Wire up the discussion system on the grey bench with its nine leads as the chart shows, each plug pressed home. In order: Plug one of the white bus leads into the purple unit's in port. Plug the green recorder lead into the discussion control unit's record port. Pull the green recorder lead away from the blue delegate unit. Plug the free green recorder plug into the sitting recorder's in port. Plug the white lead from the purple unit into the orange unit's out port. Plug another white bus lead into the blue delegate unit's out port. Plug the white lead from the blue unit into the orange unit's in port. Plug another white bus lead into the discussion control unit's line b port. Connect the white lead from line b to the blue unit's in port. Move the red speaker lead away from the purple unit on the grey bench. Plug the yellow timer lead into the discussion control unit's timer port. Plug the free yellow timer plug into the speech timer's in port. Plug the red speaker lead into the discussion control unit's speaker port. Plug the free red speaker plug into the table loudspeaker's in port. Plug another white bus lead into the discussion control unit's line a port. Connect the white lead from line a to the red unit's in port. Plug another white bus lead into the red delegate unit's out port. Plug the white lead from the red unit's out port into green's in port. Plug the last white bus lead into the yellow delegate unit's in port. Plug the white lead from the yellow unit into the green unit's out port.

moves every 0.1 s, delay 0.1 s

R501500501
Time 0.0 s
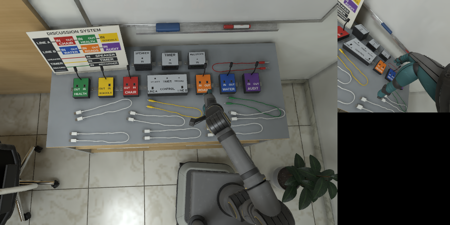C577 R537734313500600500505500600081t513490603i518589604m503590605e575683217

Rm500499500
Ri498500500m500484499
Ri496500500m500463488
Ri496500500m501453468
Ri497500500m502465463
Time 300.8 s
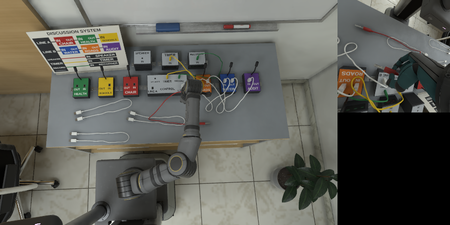C577 R523783344521576561446562443003t514528590i516548592m505538552e513729254

R445495534513514525500
R445500534512514526500e508520507
R445505534511515526500e510527509
R445510535510515527500
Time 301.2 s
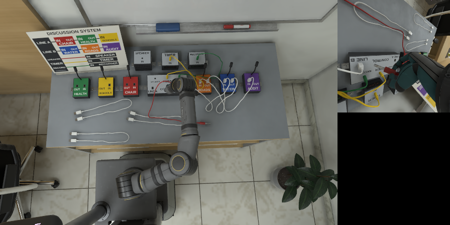C577 R503781355511570570422550463003t514528590i516548592m505538552e515733256

R449518535509516527500t504516492
R455525535508517526500e507538516
R468530531506515521500e505538516
R480528526505511516500e503535514
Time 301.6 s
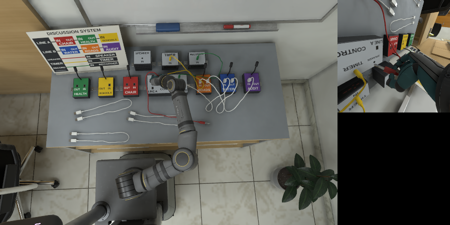C577 R485787367504565576405525484003t515528590i516548592m505538552e518743261

R492522518503507509500e500523511
R497515511
R501508506t503514494i503486491
R500503502t502510496i501490494
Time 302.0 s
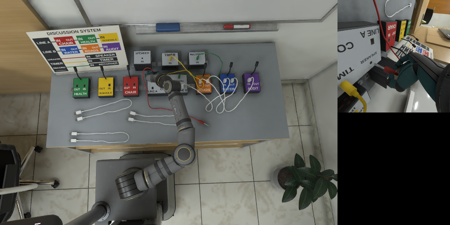C577 R480795375503562578401512495003t515528590i516548592m505538552e518752265

Rt502507498i501492496
hold
hold
hold
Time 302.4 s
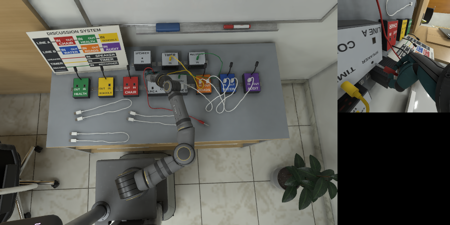C577 R480795375503562578401512495004t516527591i515548592m505538552e518753265

R502500498
R503501496499500499500
R503502496
R501504499
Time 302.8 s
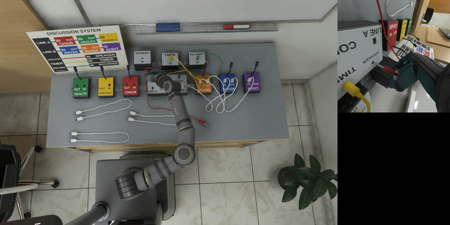C577 R481795375503562578401512495004t516527591i515548592m505538552e518753265

R499504501
R498504503
R497503503
R497503503
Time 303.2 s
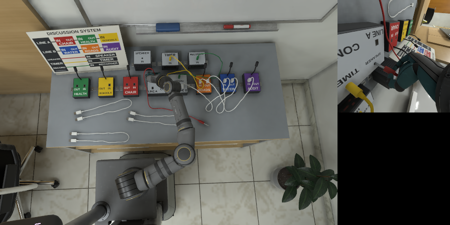C577 R481797374504563578401512495004t516527591i515548592m505538552e518753265

hold
R500501501500500501500
R502501498504500503500t502510495i502491494
R504501495508500506500t502512494i503489493
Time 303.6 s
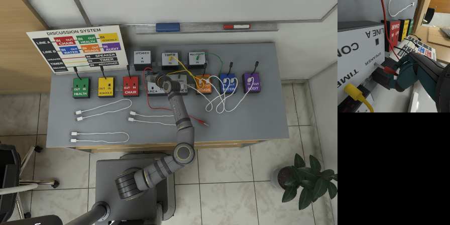C577 R480798375504563578401512495004t515527591i515548592m505538552e518754266

R505502493511500508500t502513494i503488492
R506502493511500509500t502515493i503487491
Rt502513494i503488492
R502501498504500503500t502509497i502492496
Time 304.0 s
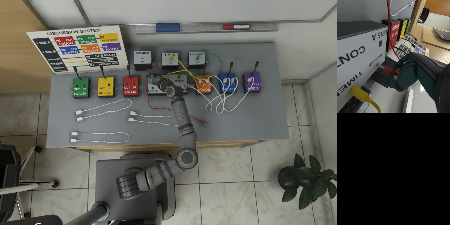C577 R482798373499555584400505496003t515527590i515547591m505538552e521761260

Rt501507497
hold
hold
R501501500t501509496i500491494
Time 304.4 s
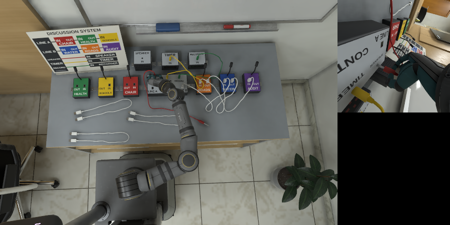C577 R482798373497551586400502496004t516527591i517548592m505538552e522764259

R501504500
R501506500
R501507500
R501508501t501510496i502490495
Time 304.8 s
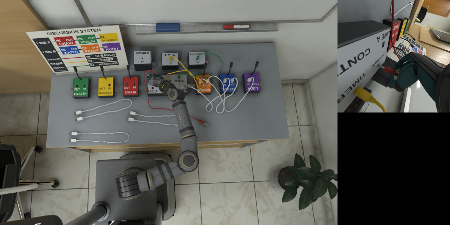C577 R482799373497551586400502496004t516527590i515547591m505538552e522765259

R501509501t502512495i502489493
R501509501t503514494i503487492
R501509500t503516492i503485490
R501510500t503517491i503483488
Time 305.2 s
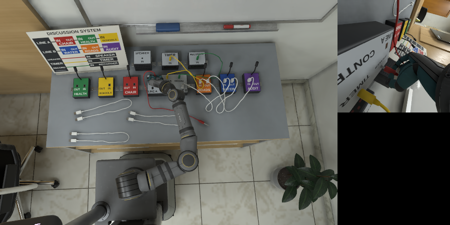C577 R482801373497551586400502496003t515527590i517548592m505538552e522766259

R501511500t503519490i504482487
R501512501
R501514501t504518491
R501513501
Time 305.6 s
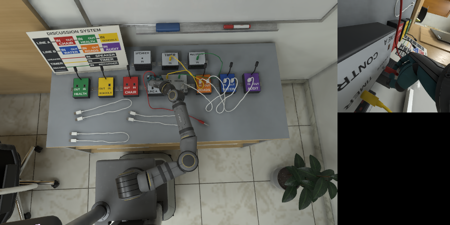C577 R482803373497551586400502496002t514528589i515548591m505538552e522767259

R501512500
R501510501
R501510501
Rt503518490
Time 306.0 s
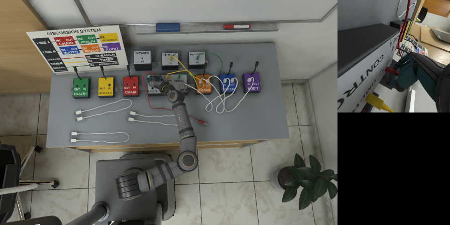C577 R482805373497551586400502496002t514528589i515548591m505538552e521769259

hold
hold
hold
R500501501500500500500
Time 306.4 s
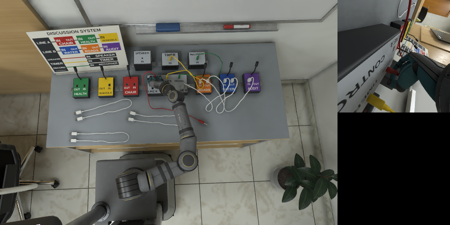C577 R482805373497551586400502496002t512529589i515548592m505538552e521769259

hold
hold
hold
R500500501
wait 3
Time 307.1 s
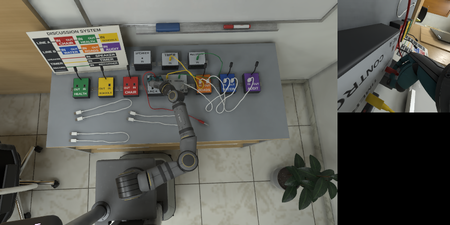C577 R482804373497551586400502496002t514529589i516548592m505538552e522768259

hold
R500500500
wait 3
Rt502512494i503487492
Rt500503499i500496499
Rt500499500i500501500
R500500501t500499500i500501500
Rt500498500i500501500
Rt500498500i500502499
Rt500493501i500508499m500499502
Rt500493501i499509499m500500505
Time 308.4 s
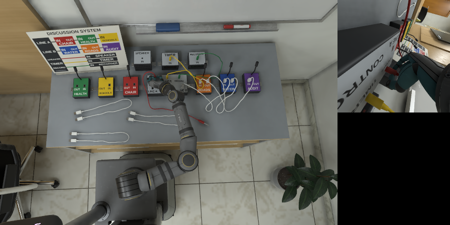C577 R482804373497551586400502496007t513525590i515552592m505538552e522768259

Rt501496501i499505500m500500505
Rt501500500m500500505
Ri500499500m500500504
R500501500m500499504
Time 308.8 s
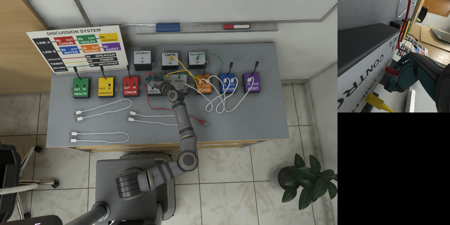C577 R482804373497551586400502496015t514520591i514558591m505537559e522768259

R501500498m500500502
R501498494m500500502
R501494489m500500502
R500490484
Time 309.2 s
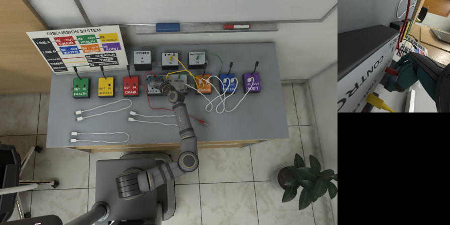C577 R483804372497551586400502496014t514521590i514558591m505537561e522768258

R501485480500499499500
R504479478499497494500
R511475475498494488500
R520476471496491481500
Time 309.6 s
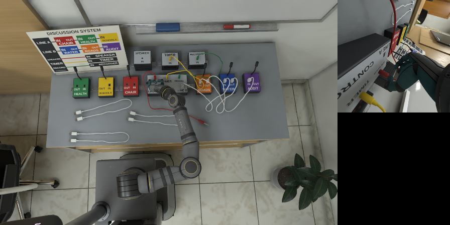C577 R484799365498551586400506494014t514521590i514558591m505537563e524764252

R528481467494490476500
R534487465491490472500
R538492464488491471500
R540497464484492472500
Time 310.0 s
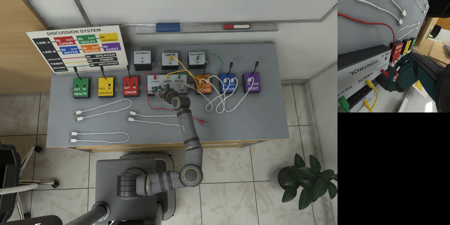C577 R494793353504557582407533482014t514521590i514558591m505537563e525751245

R540500465481494474500
R540503468478495476500
R538505470475496479500
R537506472473496482500
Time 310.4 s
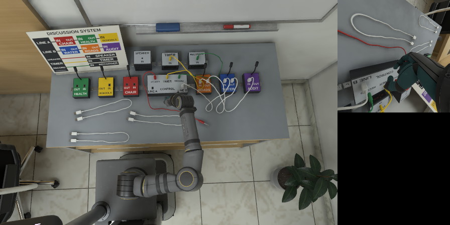C577 R508793341518570569423553466014t514521590i514558591m505537563e521738242

R535507474471497484500
R533508477470496486500
R531509479469496488500
R529511480468495491500
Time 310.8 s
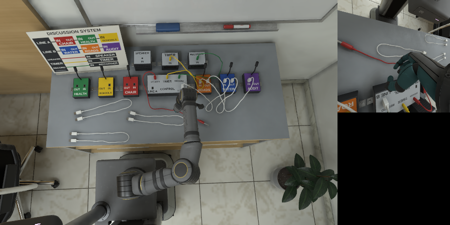C577 R520796331530585544435552444014t514521590i514558591m505537563e517732249

R528512481468495492500
R527514483468494493500
R525515485468494494500
R523518486468493495500
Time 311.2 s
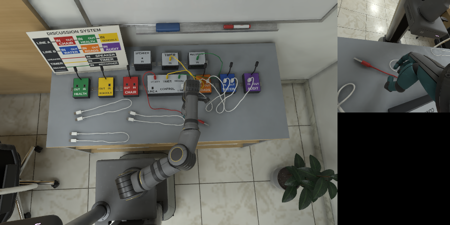C577 R531801323536592512443532424014t514521590i514558591m505537563e514735262

R520520487469493495500e482530543
R515519490473493496500e480527538
R511517494480494497500e481522531
R506513497488496498500e487515519
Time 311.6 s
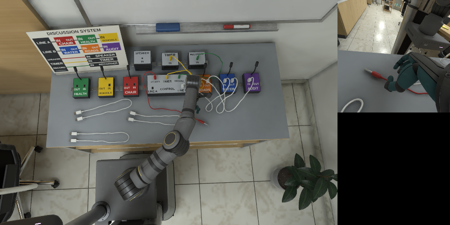C577 R538807318541590484451506413014t514521590i514558591m505537563e508745276

R504510498494497499500e493509511
hold
hold
hold
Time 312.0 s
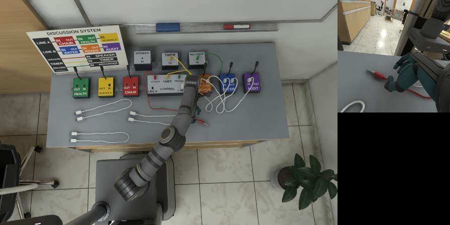C577 R539810317542588478454500411014t514521590i514558591m505537563e505749281

R503506499500500499500
R508512497e498504503
R512521495500501499500
R514524494
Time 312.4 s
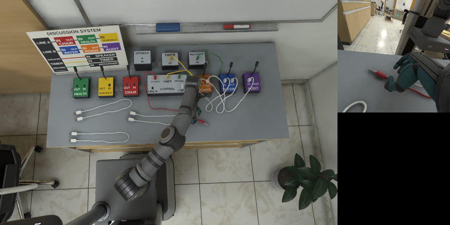C577 R541813316543587478454500411014t514521590i514558591m505537563e505750281

R513524494
R510519495
R506513497
R503508498
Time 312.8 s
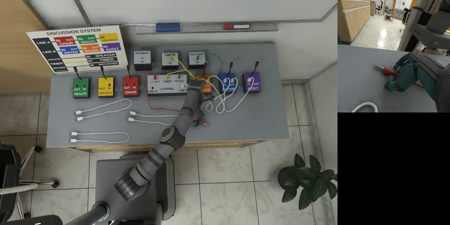C577 R545821314543587477453500412014t514521590i514558591m505537563e505755282

hold
hold
hold
hold
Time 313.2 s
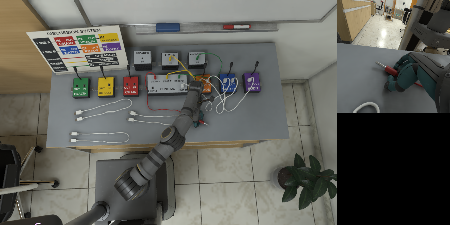C577 R545822314543587478453501412014t514521590i514557591m505537563e505756282

Ri500500501
R501501500499500500500t500505501i500496501
hold
Rt500504500i500495500
Ri501495500
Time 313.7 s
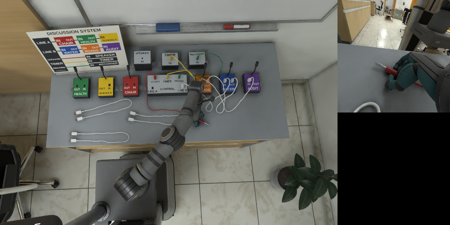C577 R546822314543587477453500412009t515524591i515554592m505537563e505756282

Rt500502500i501495500
Rt500502500i501495500
Rt500503500i501495500
Rt500504498i501495497m500500499
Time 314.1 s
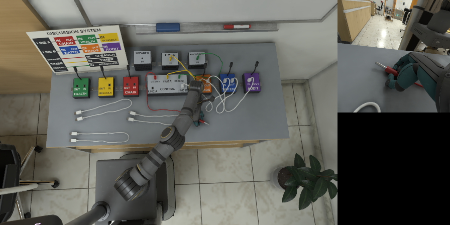C577 R546822314543587477453500412005t515526591i516549592m505537563e505756283

Rt501510495i502490494m500500497
Rt501515492i502486490
Rm500500497
Rt501512495i500489494m500500497
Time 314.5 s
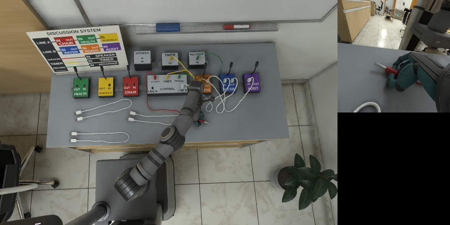C577 R546822314543587477453500412002t515528589i517547591m505537560e505757283

Rt501507498i500493497
Rm500500497
Rt501509497i501491495
Rt501511495i501489493m500500498
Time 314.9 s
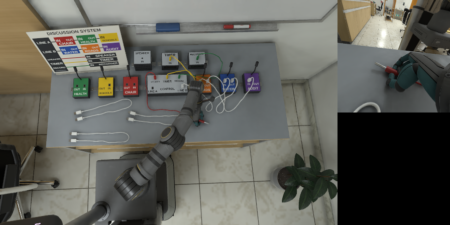C577 R546822314543587477453500412002t515528590i516548592m505537556e505756283

R499495501t502513494i503487492m500500498
R499485504t502515493i502486491m500500498
R498469509505503501500t502514493m500500498
R496454514513507502500t502509496i502491495m500501498
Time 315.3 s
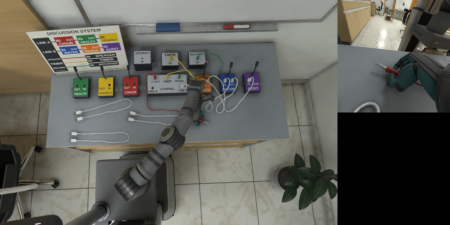C577 R545819315543587477453500412002t515528589i516548591m505537554e505756283

R493445519520511504500t502506498i501493497
R489443524523512505500t502507498i500492496
R485446529524513506500t502509496i500490494
R481450533523513506500t501511495i501489493
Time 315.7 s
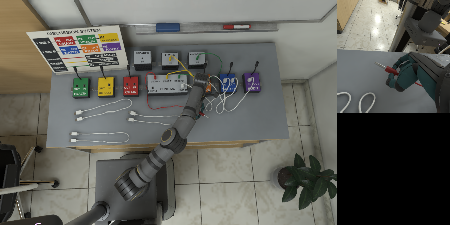C577 R542801322537593493443517420003t515527590i516548592m505538552e506745279

R477454536523513506500t502513494i502487492
R474459540523512507500t502514493i501486491
R471464542523512507500t503515492i503485490
R469470544523512507500
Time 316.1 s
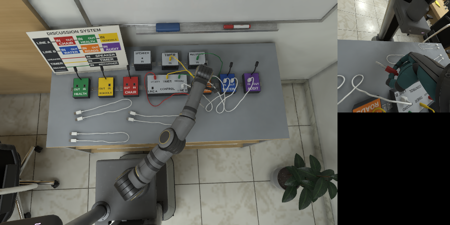C577 R534786336531594514430532437003t515528590i515547591m505538552e504738278

R467474545522512507500t502515492
R465478547522512508500
R463482548522512508500e500498499
R461486548521512508500e503501498
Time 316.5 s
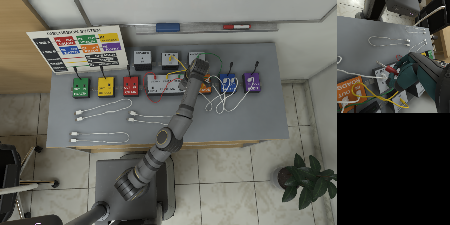C577 R522776352526590534418539457002t516528589i515547591m505538552e501736278

R461490547520512508500e505504498
R460493547520512509500e504504499
R458496547520512509500
R457499547519512509500
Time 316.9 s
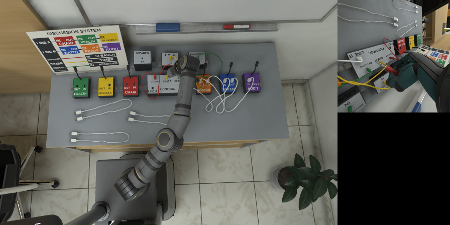C577 R508773369524583551410538479002t516528589i515547591m505538552e502736278

R455502546518512509500
R454506545518512509500
R453510542518513509500
R451514540517513508500
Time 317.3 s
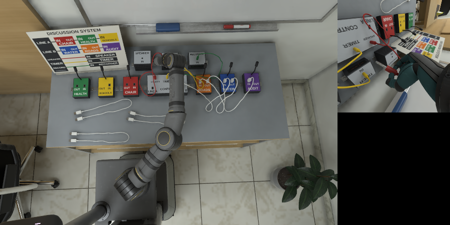C577 R492773385524573564405530501002t516528589i515547591m505538552e501737280

R450519536517513508500
R448524532517512509500t501516492i503484490
R452527524515511508500
R459526516512509506500
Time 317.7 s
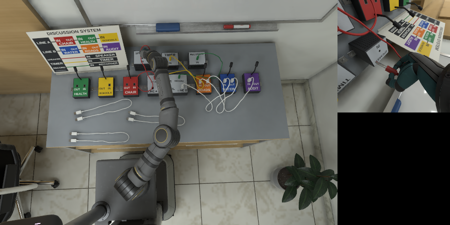C577 R475779398527562573404518521002t515528589i516548592m505538552e499739282

R470522508508506504500
R481516503
R490509501t502514493i502485490
Rt502510496i502489494
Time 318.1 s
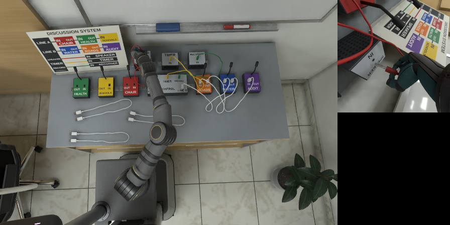C577 R465786401530557576405511529002t514528589i516548592m505538552e495738285

Rt501507498i501491496
hold
Ri502491495
Rt501508497
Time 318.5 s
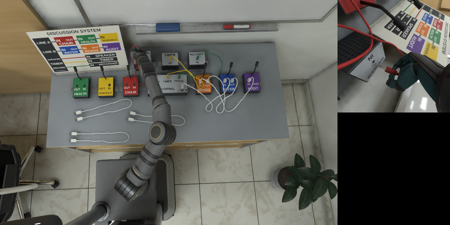C577 R465786401530557577405511529003t514528590i516548593m505538552e495738285

hold
R501500499499501501500
R501501497496502503500
R501502497495502504500
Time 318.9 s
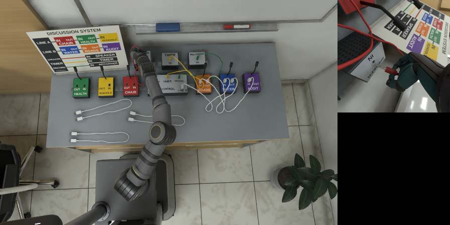C577 R465786401530558576405511529003t514528590i516548593m505538552e495738285

R501503499
R500504501
R500504503
R499503503
